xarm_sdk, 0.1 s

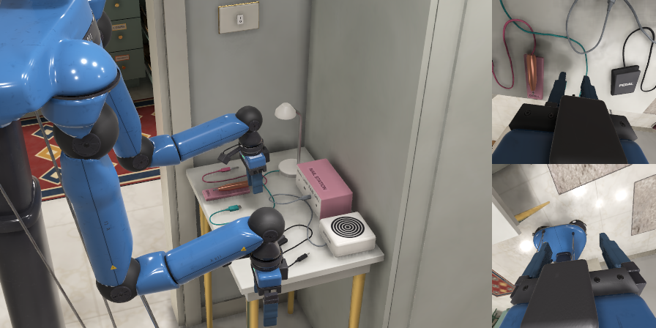R 409 -213 875, 0 0 -100, 0 -100 0, 94. L 488 317 809, 9 1 -100, 14 -99 0, 31. Base. Camera 165 -1335 2037, 15 81 -57, 98 -18 0
right.set_servo_cartesian([408.8, -212.5, 874.6, -180.0, 0.0, 0.0])
right.set_gripper_position(850)
left.set_servo_cartesian([488.2, 316.6, 809.3, -180.0, -5.1, 8.3])
left.set_gripper_position(284)
base.move(0.0, 0.0, 0.0)

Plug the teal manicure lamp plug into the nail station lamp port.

right.set_servo_cartesian([408.6, -212.6, 874.4, -180.0, 0.0, 0.0])
left.set_servo_cartesian([444.0, 323.4, 795.3, -180.0, -5.1, 7.9])
base.move(-0.1, -0.1, 0.0)
